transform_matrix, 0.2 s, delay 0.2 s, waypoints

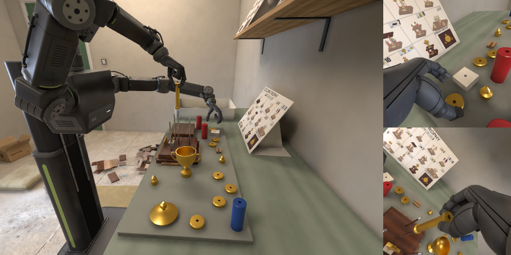R 462 19 332, 5 -6 -100, 100 -1 5, 8, tips 11 28 104, 19 49 105, 5 48 105, -9 36 46, -18 35 42. L 633 308 75, -25 -43 -87, -87 50 0, 59, tips 12 -4 104, 20 -75 106, 5 -75 105, -8 -34 56, -18 -33 50. Base. Camera 567 -709 440, -6 93 -37, 100 6 0
right matrix: 0.014 0.999 0.049 0.462 0.998 -0.011 -0.062 0.019 -0.061 0.050 -0.997 0.332; gripper: 0.008; thumb: 0.011 0.028 0.104; index: 0.019 0.049 0.105; middle: 0.005 0.048 0.105; ring: -0.009 0.036 0.046; little: -0.018 0.035 0.042
left matrix: -0.435 -0.866 -0.248 0.633 -0.751 0.501 -0.430 0.308 0.497 -0.001 -0.868 0.075; gripper: 0.059; thumb: 0.012 -0.004 0.104; index: 0.020 -0.075 0.106; middle: 0.005 -0.075 0.105; ring: -0.008 -0.034 0.056; little: -0.018 -0.033 0.050
base: 0.000 0.000 0.000

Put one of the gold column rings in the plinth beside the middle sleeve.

right matrix: 0.017 0.999 0.050 0.460 0.997 -0.013 -0.079 0.019 -0.078 0.051 -0.996 0.322; gripper: 0.000; thumb: 0.012 0.037 0.102; index: 0.019 0.044 0.104; middle: 0.005 0.043 0.103; ring: -0.008 0.036 0.047
left matrix: -0.428 -0.870 -0.247 0.632 -0.754 0.494 -0.433 0.308 0.498 0.001 -0.867 0.075; ring: -0.008 -0.034 0.055; little: -0.018 -0.033 0.049
base: 0.001 -0.001 -0.001
